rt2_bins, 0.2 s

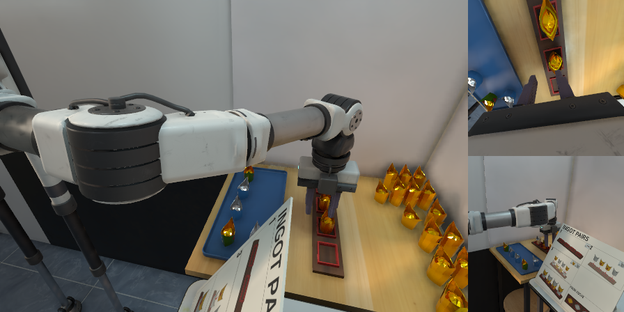R 837 160 826, 1 -1 -100, 100 -1 1, 37. Base. Camera 754 -297 1233, -20 83 -53, 98 22 -2

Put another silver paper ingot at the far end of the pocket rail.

0 98 114 130 122 128 134 169 128 128 128
